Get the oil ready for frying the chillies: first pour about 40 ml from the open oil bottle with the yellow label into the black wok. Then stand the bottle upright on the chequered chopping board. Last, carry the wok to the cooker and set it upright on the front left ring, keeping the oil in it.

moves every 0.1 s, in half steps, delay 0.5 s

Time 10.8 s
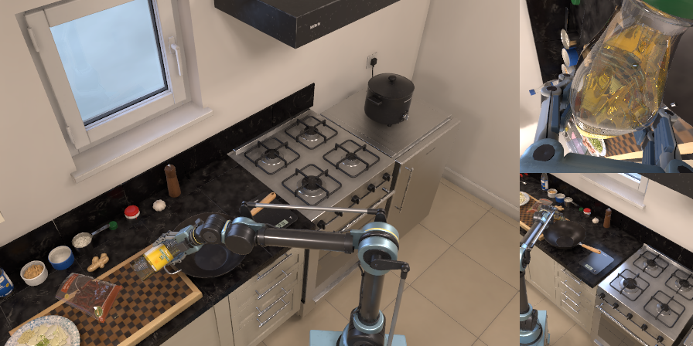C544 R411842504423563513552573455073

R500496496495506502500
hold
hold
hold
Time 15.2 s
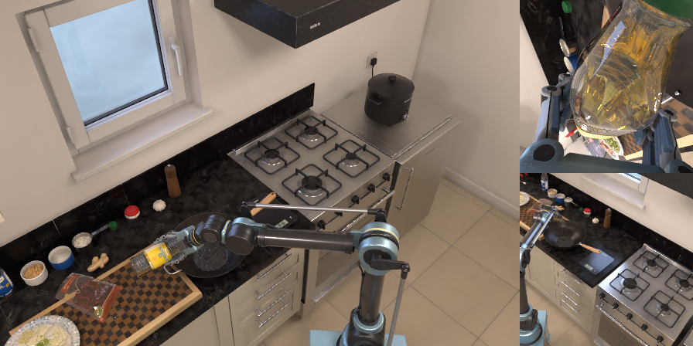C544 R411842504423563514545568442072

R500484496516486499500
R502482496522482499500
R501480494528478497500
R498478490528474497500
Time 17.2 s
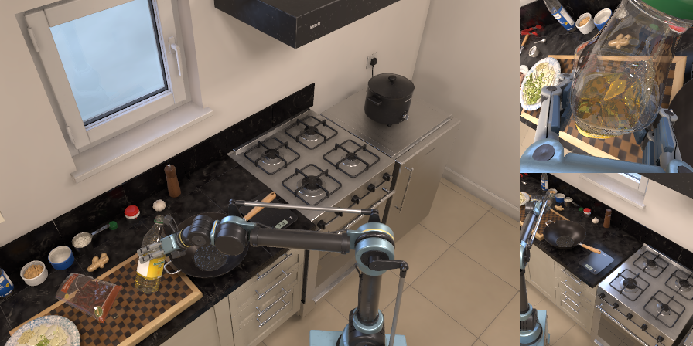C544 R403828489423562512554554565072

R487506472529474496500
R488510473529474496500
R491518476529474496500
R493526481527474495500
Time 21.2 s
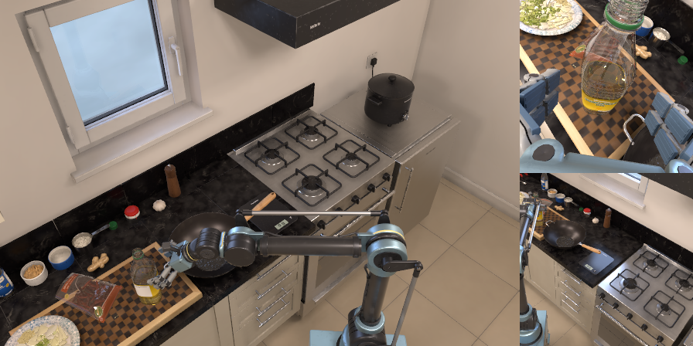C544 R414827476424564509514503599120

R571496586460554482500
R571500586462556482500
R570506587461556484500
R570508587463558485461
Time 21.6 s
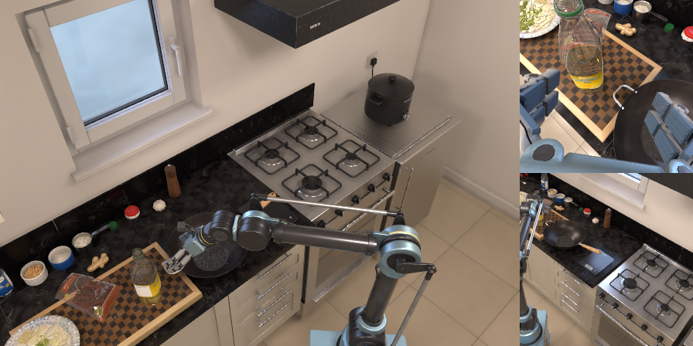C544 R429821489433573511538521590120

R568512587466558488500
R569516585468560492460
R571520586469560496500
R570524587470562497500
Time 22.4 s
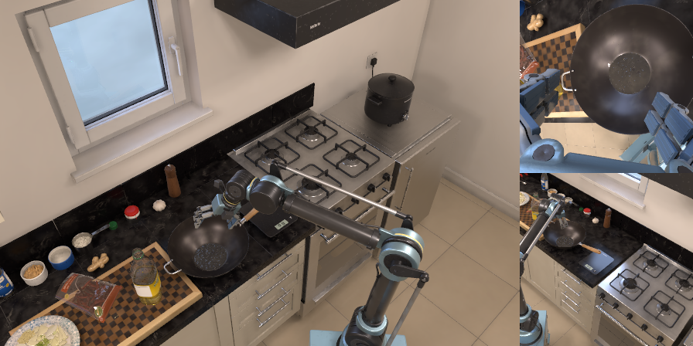C544 R457823522455589510588542523118

R565540579464554483500
R562542575461552480500
R553538566462544478500
R545532554468536479500
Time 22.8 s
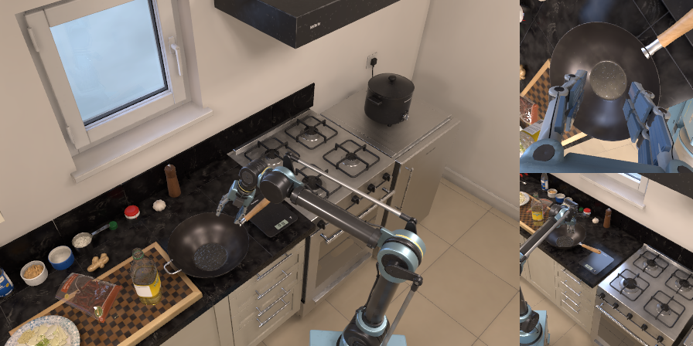C544 R471829539461592509588540476061

R531524538477524483500
R520516523484514488500
R508508510492508494500
hold
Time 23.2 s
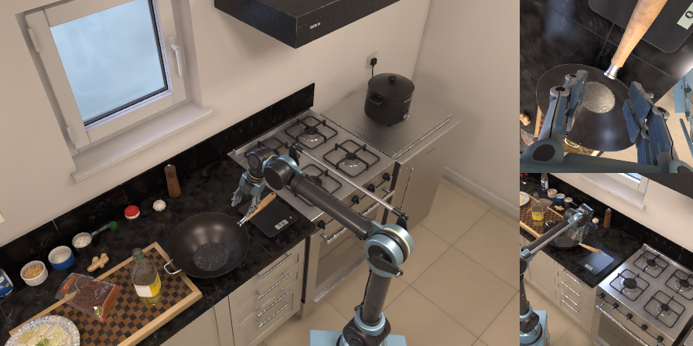C544 R484837555473596496575519437061

R499498497501500498500
R498498499
hold
hold
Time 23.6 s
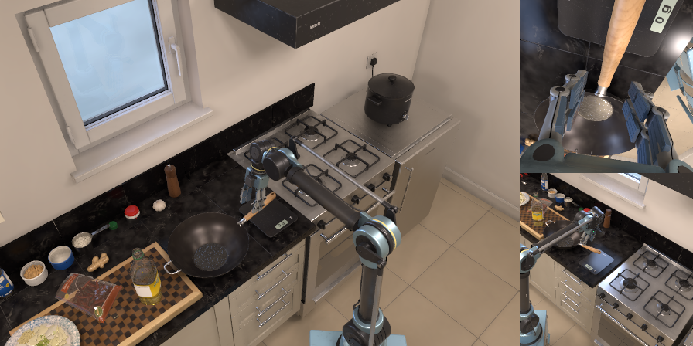C544 R490842562481597484565500424061

hold
hold
hold
hold
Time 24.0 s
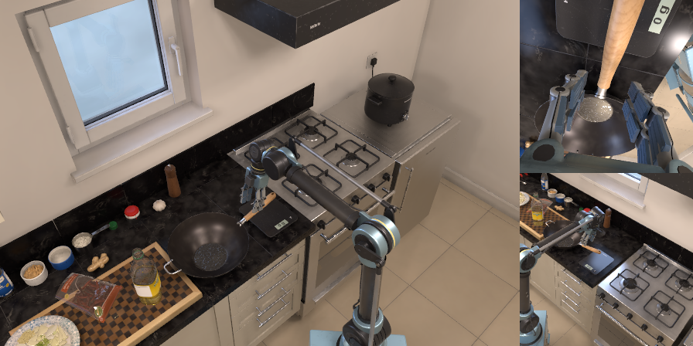C544 R490842563482597484565500424061

hold
hold
hold
hold
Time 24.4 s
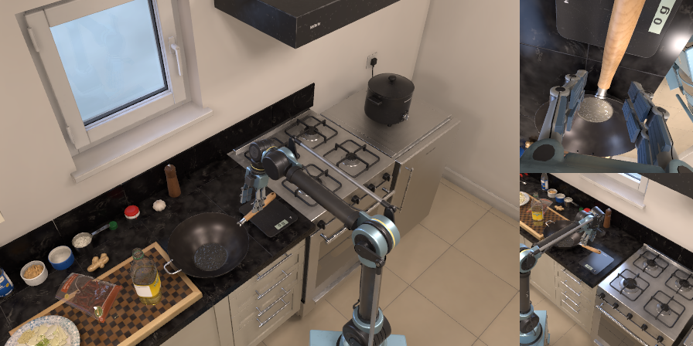C544 R490842563482597484565500424061

hold
hold
hold
hold
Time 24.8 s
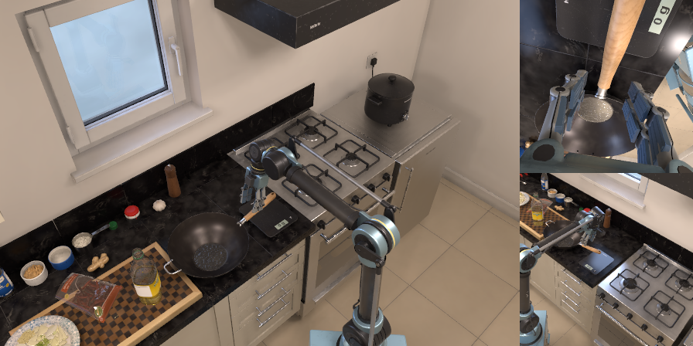C544 R490842563482597484565500424061

hold
hold
hold
hold
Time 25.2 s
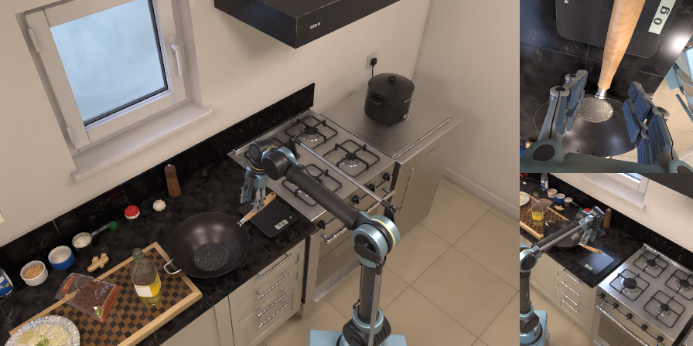C544 R490842563482597484565500424061

R500510496
R496524494500500500497
R493546492
R492562490500500500493
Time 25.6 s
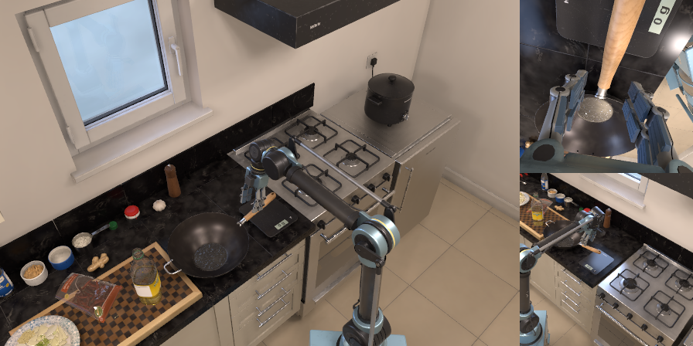C544 R490842563482597484565500424061

R492574490
R490578489500500500494
R490576489
R490568489500500500496
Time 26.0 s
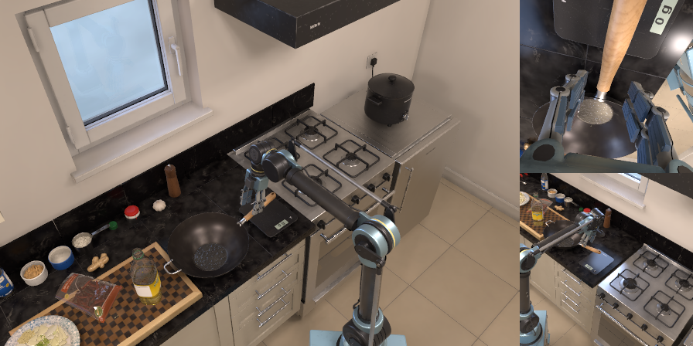C544 R489847562482597484565500424058

R493554490
R494540493
R496526494
R497518497
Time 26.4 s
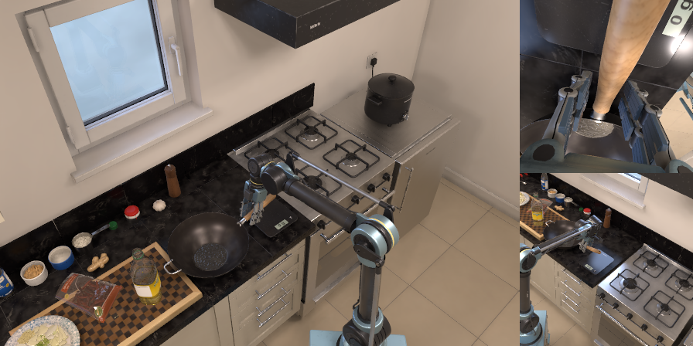C544 R487863560482597484565500424047

R499510497
hold
hold
R499498497500500500490
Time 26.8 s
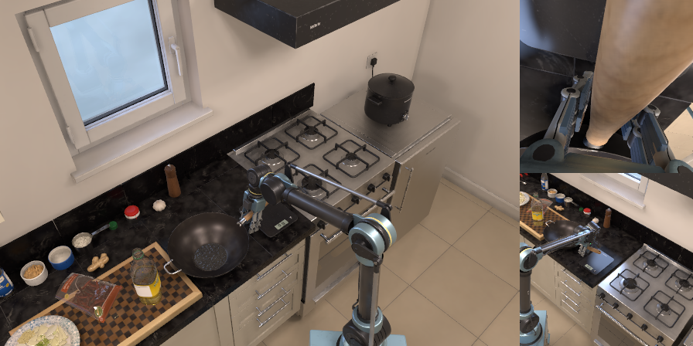C544 R486872559481597484565500424044

hold
hold
hold
R499496497500500500466
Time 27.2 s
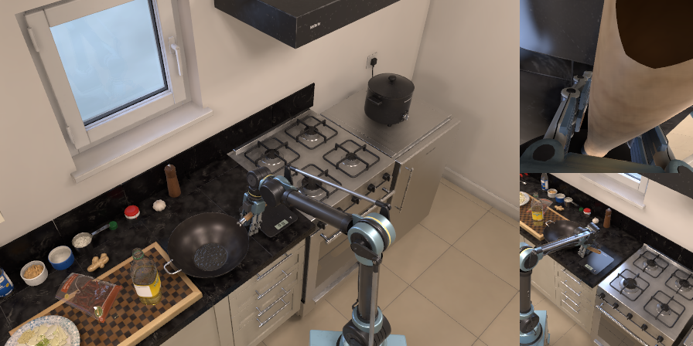C544 R486874559482597484565500424044

hold
R501498498
hold
hold
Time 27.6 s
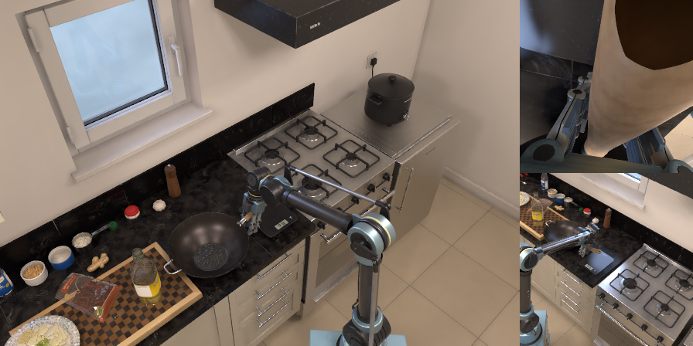C544 R486874559481597484565500424034

hold
hold
hold
R500494500
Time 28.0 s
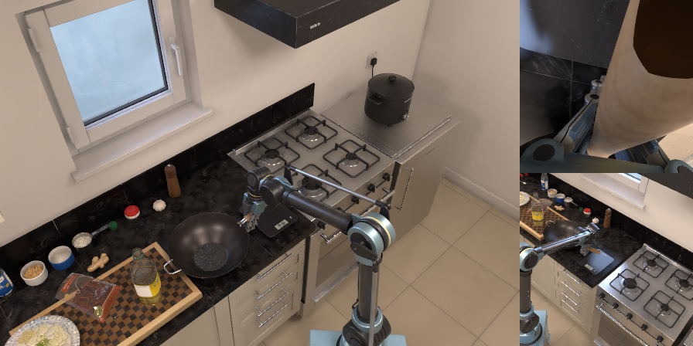C544 R486874559482597484565500424003

hold
R501494498
hold
hold
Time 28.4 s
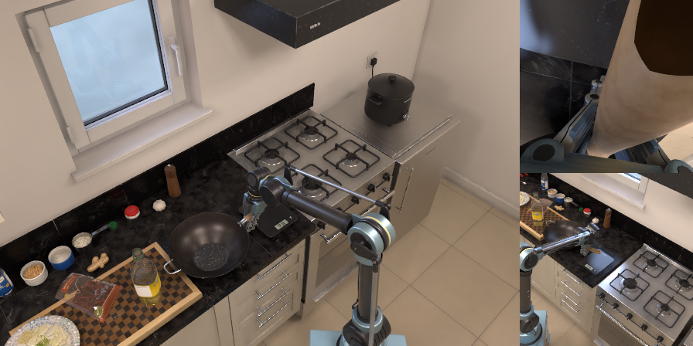C544 R486874559482597484565500424003

hold
hold
hold
hold
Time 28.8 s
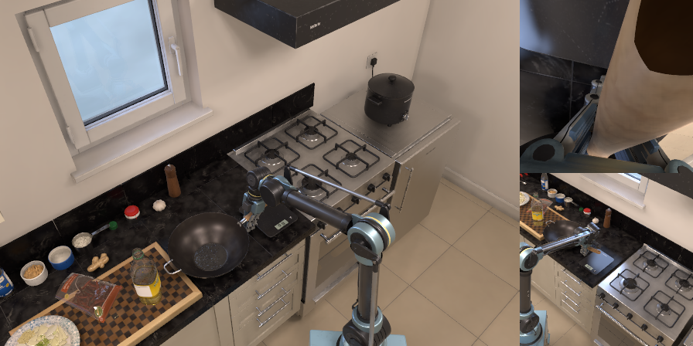C544 R486874559482597484565500424003

hold
hold
hold
hold
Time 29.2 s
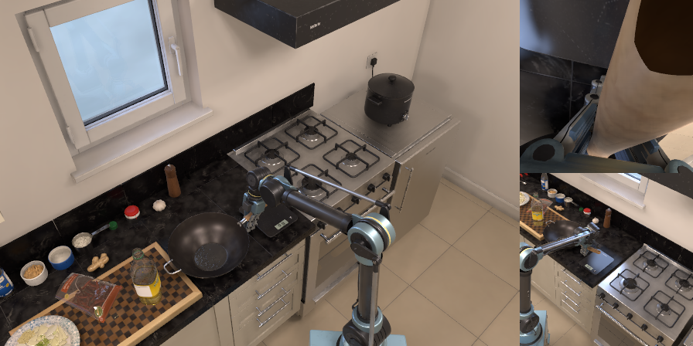C544 R486874559482597484565500424003

hold
hold
hold
R499492497
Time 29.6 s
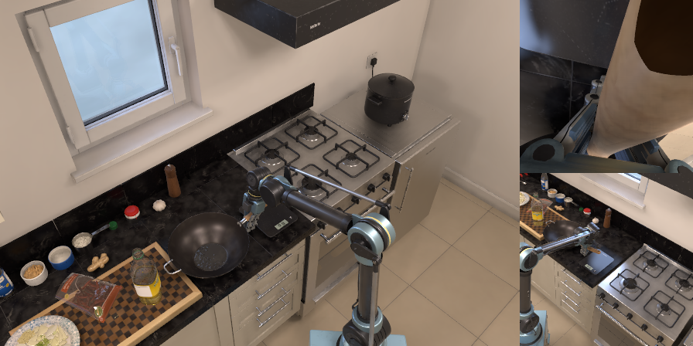C544 R486874559482597484565500424003

R499490497499500502500
R499484497498500504500
R499478497496500505500
R497470497494500508500
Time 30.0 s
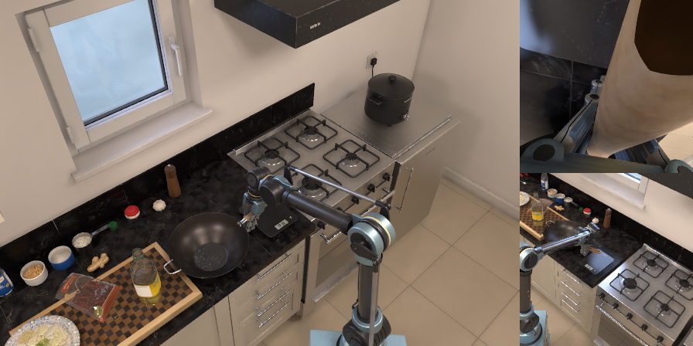C544 R486874559482597484565500424003

R496462494490500511500
R497452492486500516500
R498440495486500516500
R499440497
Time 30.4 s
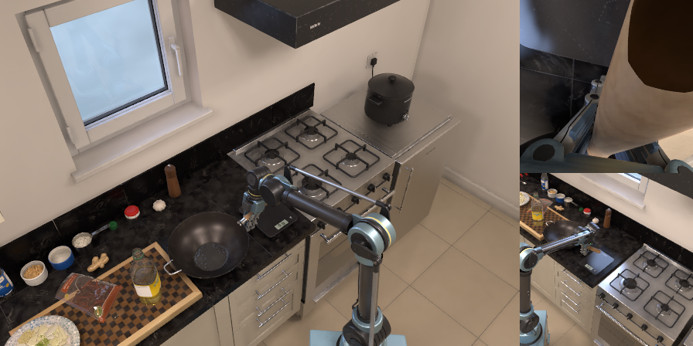C544 R486873559482597485565500424003

R497452497490500511500
R497468497
R497476497490500513500
R500484496
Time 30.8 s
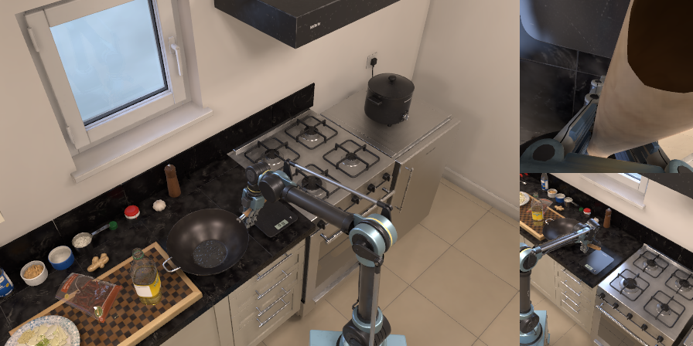C544 R485866559481597484566500424003

R500488496
hold
R499492497487500514500
R499492497485500517500
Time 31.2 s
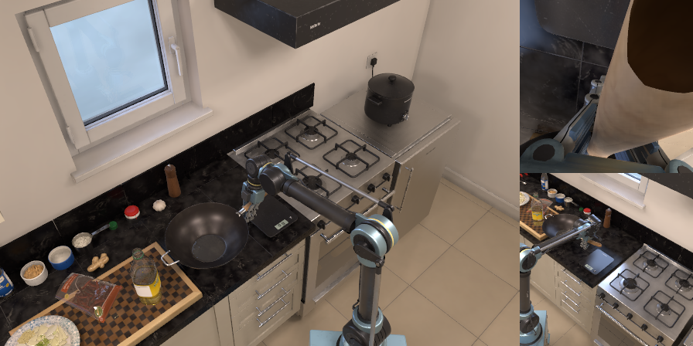C544 R485858559481597483565500424003

R499492497485500517500
hold
hold
hold
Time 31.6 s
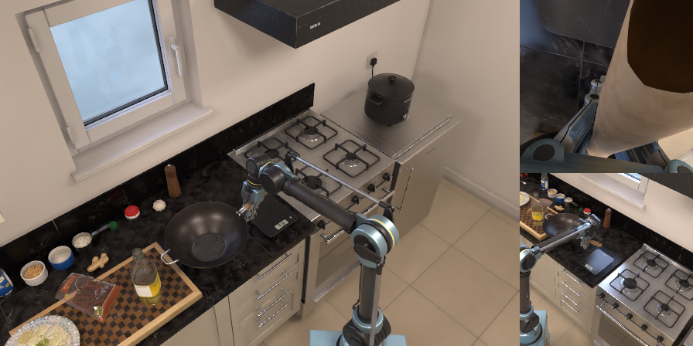C544 R485858559480597483565500424003

R500492496487500514500
hold
hold
hold
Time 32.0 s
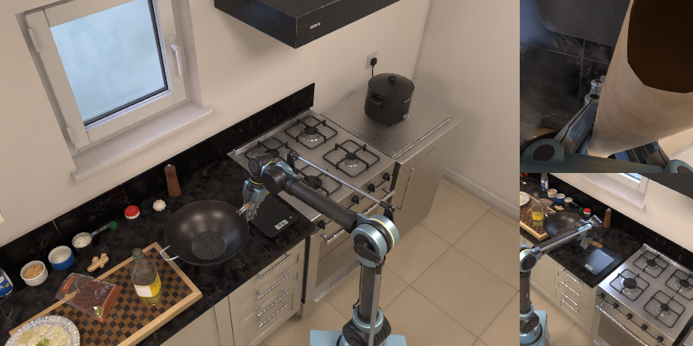C544 R485858559477595481565500424003

hold
hold
hold
hold
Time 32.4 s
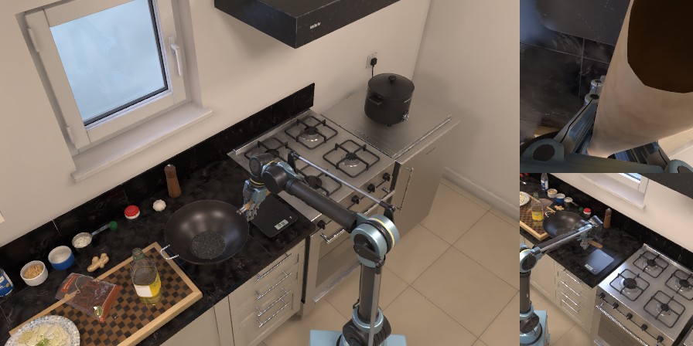C544 R485858559476595479565500424003

hold
R499492497490500513500
hold
hold
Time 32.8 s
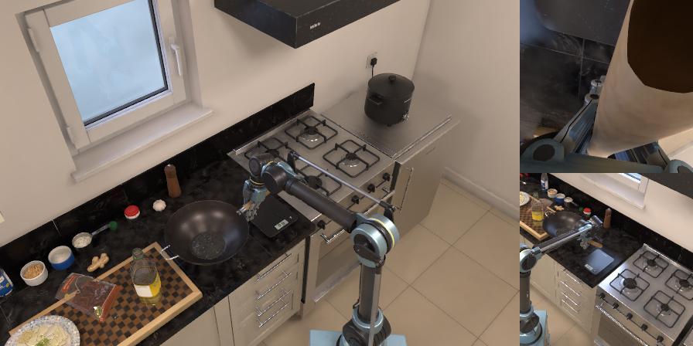C544 R485858559476595480565500424003

R506490501
R515490507491502509500
R526488514
R537486524491504509500
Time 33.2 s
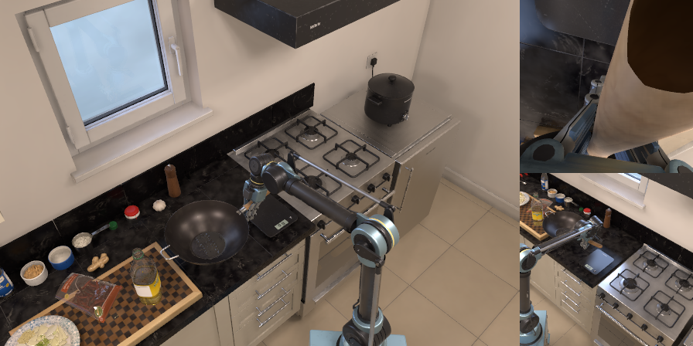C544 R485858559476595479565500424003

R554484536491506509500
R567484546492508507500
R579484554494508508500
R586484557495508506500
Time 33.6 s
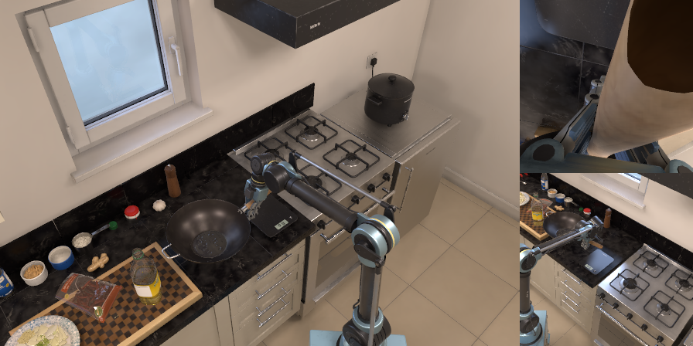C544 R487857560476595480565500424003

R590486562494510508500
R591490564492512507500
R593492565492512507500
R593494565494510508500
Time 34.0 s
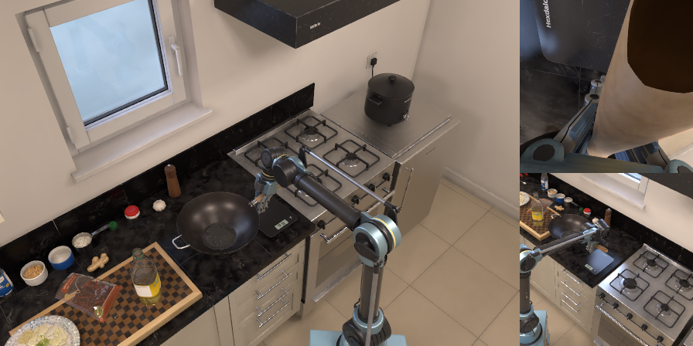C544 R499856569476595481562500422003

R594494563494510508500
R594494563493510510500
R593494565493512510500
R591494564493512510500
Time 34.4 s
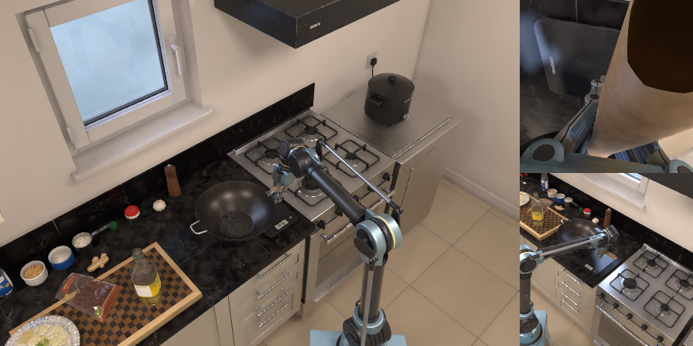C544 R517855582476595482557499418003

R591492564494510508500
R593492565496510509500
R593494565495510511500
R593494565495512511500
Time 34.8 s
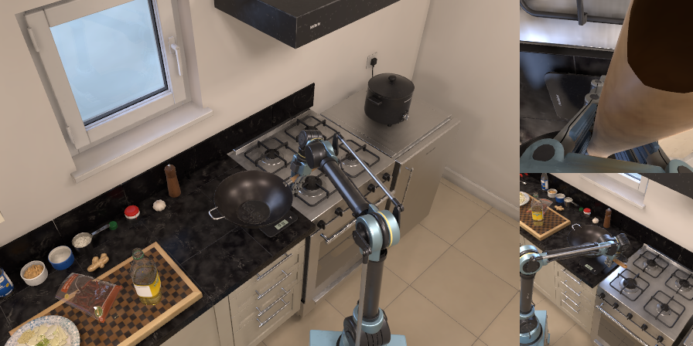C544 R536855596476596484552499415003

R593494565494510508500
R593492565496510509500
R593494565495510511500
R591492564495510511500
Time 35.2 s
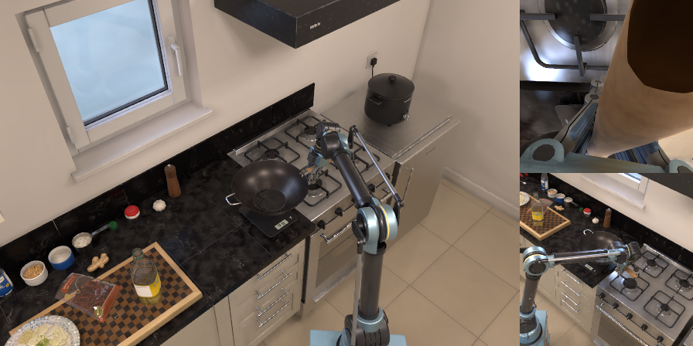C544 R558856612475596486545499411003

R590496564495510511500
R583500558495508511500
R574504550497508512500
R564508543
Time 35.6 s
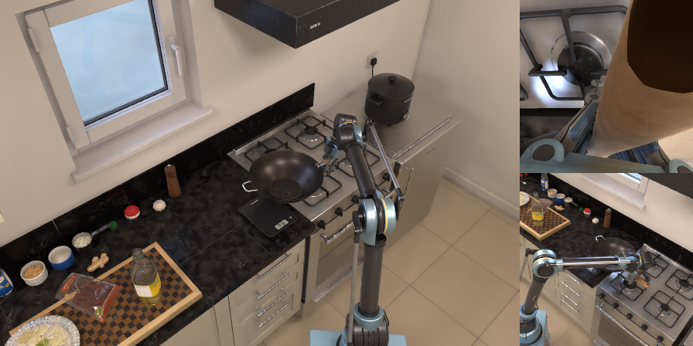C544 R574856624475596487540498408003

R554512536497504512500
R543516531
R533518524
R524518515497500512500
